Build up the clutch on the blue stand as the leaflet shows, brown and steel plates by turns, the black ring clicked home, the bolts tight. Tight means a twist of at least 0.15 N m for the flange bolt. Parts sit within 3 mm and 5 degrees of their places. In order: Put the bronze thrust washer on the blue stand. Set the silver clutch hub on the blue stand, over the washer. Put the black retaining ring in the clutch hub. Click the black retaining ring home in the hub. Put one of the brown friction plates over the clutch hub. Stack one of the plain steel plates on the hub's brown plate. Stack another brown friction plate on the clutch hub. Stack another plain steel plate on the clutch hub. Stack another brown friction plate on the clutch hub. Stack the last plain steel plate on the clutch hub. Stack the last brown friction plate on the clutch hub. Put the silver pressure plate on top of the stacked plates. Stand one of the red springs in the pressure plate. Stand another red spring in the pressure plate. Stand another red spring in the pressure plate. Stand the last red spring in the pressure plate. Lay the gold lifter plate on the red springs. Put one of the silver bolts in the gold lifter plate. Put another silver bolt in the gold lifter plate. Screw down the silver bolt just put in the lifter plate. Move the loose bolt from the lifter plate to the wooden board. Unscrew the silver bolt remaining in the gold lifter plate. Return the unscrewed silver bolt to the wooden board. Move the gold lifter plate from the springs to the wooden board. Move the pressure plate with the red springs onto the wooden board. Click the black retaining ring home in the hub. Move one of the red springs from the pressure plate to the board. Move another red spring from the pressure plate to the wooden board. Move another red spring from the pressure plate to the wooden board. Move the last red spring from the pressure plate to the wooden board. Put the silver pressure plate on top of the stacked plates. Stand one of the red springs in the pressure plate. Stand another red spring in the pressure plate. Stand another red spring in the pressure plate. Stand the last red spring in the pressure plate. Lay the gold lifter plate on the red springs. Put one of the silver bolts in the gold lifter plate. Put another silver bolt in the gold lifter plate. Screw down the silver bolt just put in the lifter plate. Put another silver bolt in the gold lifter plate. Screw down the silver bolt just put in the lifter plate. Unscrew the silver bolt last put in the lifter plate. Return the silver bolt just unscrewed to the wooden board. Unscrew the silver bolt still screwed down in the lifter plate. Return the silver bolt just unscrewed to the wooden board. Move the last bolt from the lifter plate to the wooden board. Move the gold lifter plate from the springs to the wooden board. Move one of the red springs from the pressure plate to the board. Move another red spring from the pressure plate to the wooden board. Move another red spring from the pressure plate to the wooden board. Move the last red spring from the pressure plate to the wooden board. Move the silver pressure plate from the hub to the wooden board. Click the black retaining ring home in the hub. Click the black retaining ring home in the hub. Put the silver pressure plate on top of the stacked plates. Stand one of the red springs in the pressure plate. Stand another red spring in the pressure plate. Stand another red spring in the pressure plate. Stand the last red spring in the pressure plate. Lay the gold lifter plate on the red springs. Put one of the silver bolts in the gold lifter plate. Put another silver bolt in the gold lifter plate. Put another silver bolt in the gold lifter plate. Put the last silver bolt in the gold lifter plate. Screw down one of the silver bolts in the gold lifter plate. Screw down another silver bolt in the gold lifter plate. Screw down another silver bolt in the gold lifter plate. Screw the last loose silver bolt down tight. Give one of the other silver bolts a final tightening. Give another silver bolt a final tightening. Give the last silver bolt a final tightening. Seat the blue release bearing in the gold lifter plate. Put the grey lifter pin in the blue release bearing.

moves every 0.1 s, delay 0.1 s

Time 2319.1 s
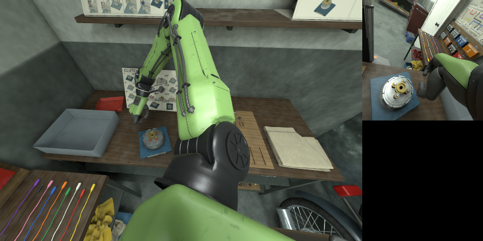C552 R453627347500600496449496414009t518530606i518564608m506544574r490540566e505526351 E434552

R499522501e499522500
R499523500e499522500
R499523500e499522500
R499524500e499522500
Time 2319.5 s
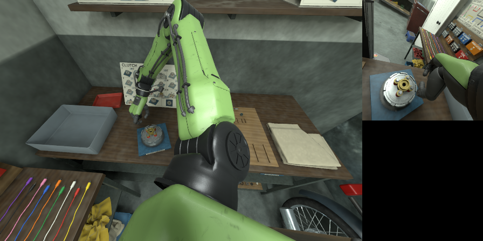C552 R453627347500600496449496414009t518530606i518564608m506544574r490540566e505526351 E434552

R499523500e499522500
R499523500e499522500
R499520500e500521500
R499515500e500519499
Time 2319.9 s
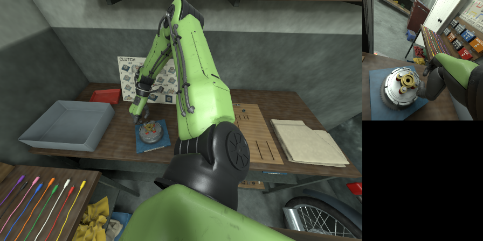C552 R453627347500600496449496414009t518530606i518564608m506544574r490540566e505526351 E434552

R499508500e500511500
hold
hold
hold
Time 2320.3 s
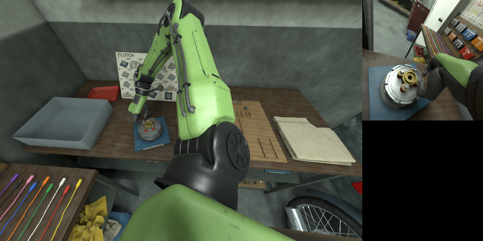C552 R453625347500600495449495414009t518530606i518564608m506544574r490540566e505525351 E434552

hold
hold
hold
hold
R500504499502499500500t500501500i500498500
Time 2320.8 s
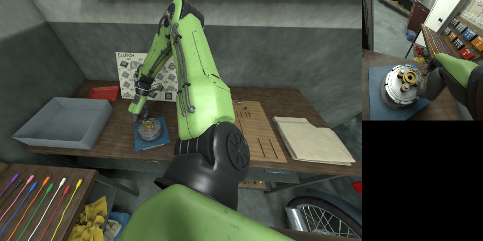C552 R453626347500600495449496414009t518530606i518564608m506544574r490540566e505526351 E434552

R499508499503499500500t500504499i501496499m500500498r500500498
R499509499503500500500t500501500i500498500m500500499r500499500
R499507500502500500500i500501500m500500501r500500501
R500503500501500500500r500500501
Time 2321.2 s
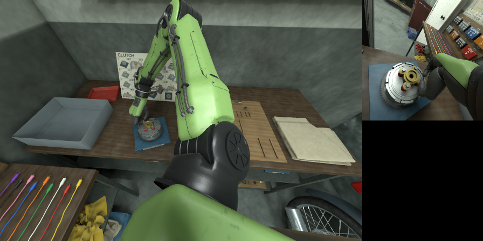C552 R453629347500600498450499413006t518532606i518562607m506544573r490540565e504526351 E434552

Ri500501500m500500501
hold
hold
R500500499502494500500t500501500i500499500
R500500499502488500500t500504499i500496499m500500498r500500498
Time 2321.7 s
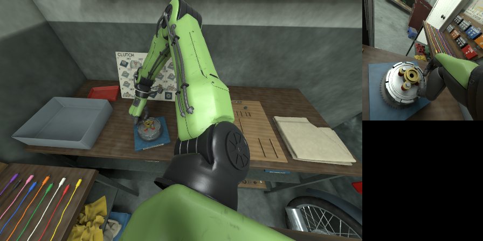C552 R453628347500600499450499413007t518531606i518563608m506543574r490540566e503526351 E434552

R500500499502485500500t500501500i500499500m500500499r500500499
R499500499501485500500t500504499i500496499m500500499r500500499
R500500499500485500500t500499500i500499500m500500501r500500501
R500500499500485500500t500503499i500496499m500500499r500500499
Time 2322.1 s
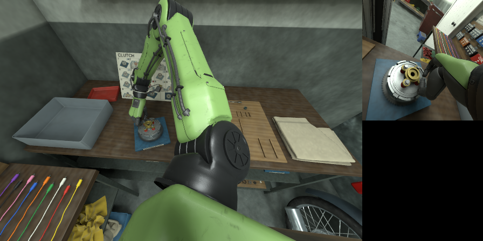C552 R453629347500600502468501405004t518533606i518561607m506543573r490540565e497525349 E434552

R500500499499485500500t500498501i500501501m500500501r500500501
R500500499499486500500
R500500500498486500500
R500500500498486500500
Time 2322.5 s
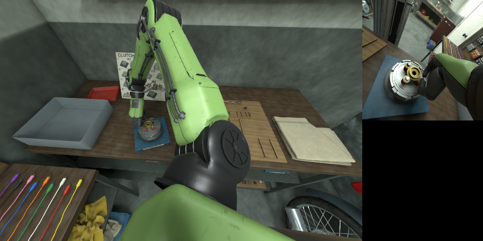C552 R453629347499600501490501400003t518533606i518560608m506543573r490540566e490525347 E434552

R500500500498491500500
hold
hold
Rt500504500i500496500
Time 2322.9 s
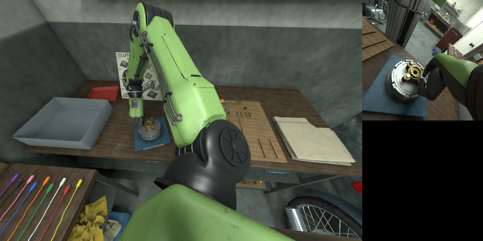C552 R453629347499600498504498400004t518533606i518561608m506543574r490540566e485526346 E434552

Rt500505500i500495500
Ri501495500
Ri501495500
Rt500498499i500499499
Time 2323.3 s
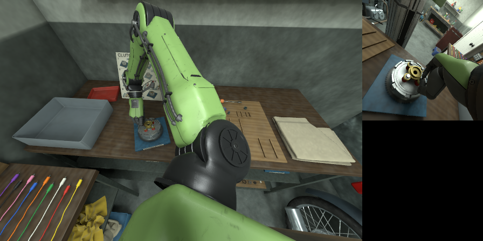C552 R453629347499600498504498400000t518536607i519557609m506543574r490540566e485526346 E434552

Rt500501498i500496497m500500499r500500499
Rt501504497i501494496m500500497r500500497
Rt501506497i502493496
Rm500500497r500500497
Rt500507497i501492496m500500497r500500497
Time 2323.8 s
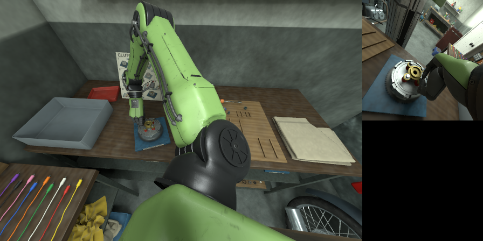C552 R453629347499600498504498400000t518535606i519556608m506543571r490540563e485526346 E434552

R500500500500501500500m500500497
R500500500501507500500m500500497r500500497
R499500500502514500500
R499500500502517500500i502492495m500500497r500501497
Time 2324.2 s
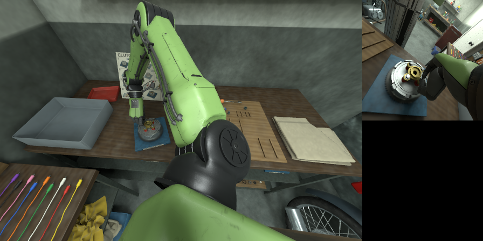C552 R453629347499600499499499400000t518535606i519556608m506543568r490540560e487526347 E434552

R500500501501517500500
R500500501500517500500t501508496m500500497r500501498
R499500500500517500500
R500500501499517500500m500501498r500501499
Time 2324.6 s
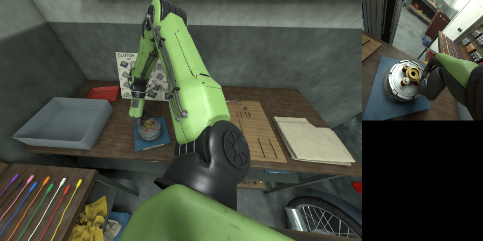C552 R453629347500600502474501403000t518535606i520556608m507543565r490541557e495525349 E434552

R500500501498517500500
R500500500498517500500
R500500500497517500500
R500500501496517500500
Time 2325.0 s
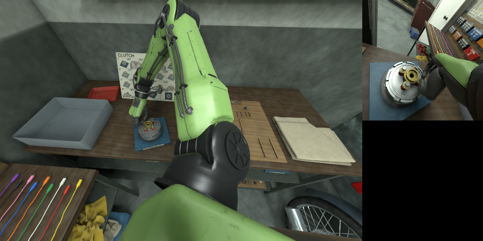C552 R453629347500600500450500413000t518535606i520556608m507544563r490542556e503526351 E434552

R500500501496517499500
R500500501495517499500
R500500501494516499500
R500500501494516499500
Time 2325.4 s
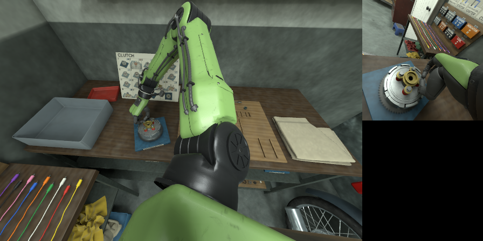C552 R453629348500600493430495429000t518536606i520556608m507544563r490542556e511528353 E434552

R500500501494515498500t500506497i500494496r500501499
R500500500496509499500t500502499i500498499r500501500
Rt500499500i500501500r500499500
Rt500497500i500502500r500499501
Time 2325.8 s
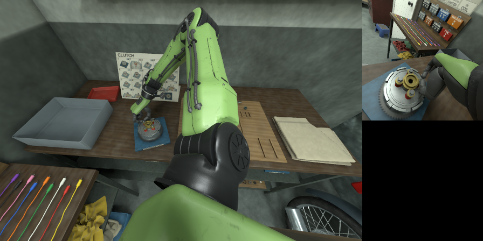C552 R453629347500599485417492445000t518536606i519556608m507544563r490543556e517531353 E434552

R500500500500500500500t500496502i500504500
Rt500497500i500505500m500499503r500499502
Rt500499500i499504500m500500506r500499505
Rm500498507r500498506
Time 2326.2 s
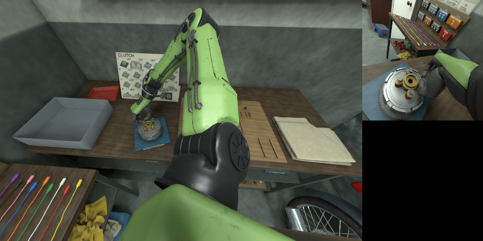C552 R453629348500599485417492445005t518532607i519559608m507544563r490542557e517531353 E434552

Rm500500506r500499506
Rm500500505r500500504
Rm500501504r500500503
hold
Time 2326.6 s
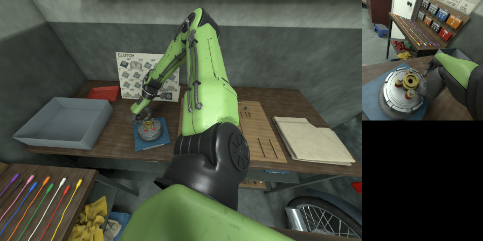C552 R453629348500599485417492445005t518532606i518562608m507543572r490540564e517531353 E434552

hold
R500500499503493501500
R500500499505486502500
R499500499506484501500
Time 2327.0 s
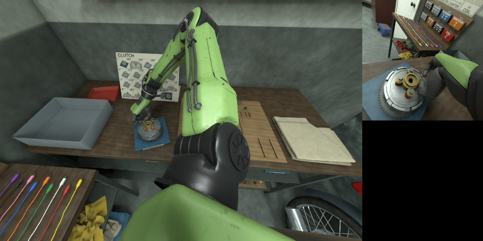C552 R453629347500599488421492439005t518532606i518562608m507544574r490540566e516531353 E434552

R499500499506484501500
R500499498505483501500
R501500499505483501500
R501500499504483500500
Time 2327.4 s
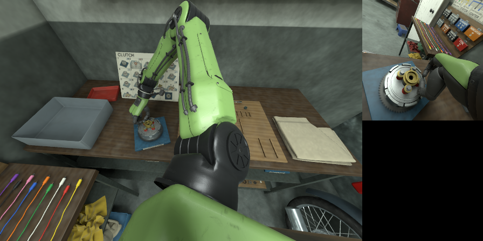C552 R453629347500600496439497421005t518532606i518562608m507544574r490540566e509528352 E434552

R500500499503483500500
R500499499503483500500
R500500499502483500500
R501500499501483500500
